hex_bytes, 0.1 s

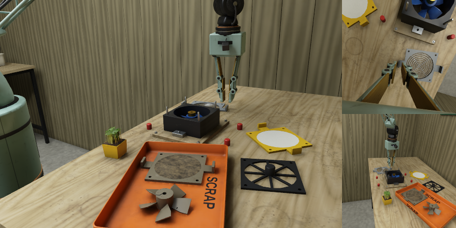R 203 346 1102, 0 100 0, -92 0 40, 19. Base. Camera 408, -2 35 94, 100 5 0

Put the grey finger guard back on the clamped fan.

8057F7861800800800E4A800800800
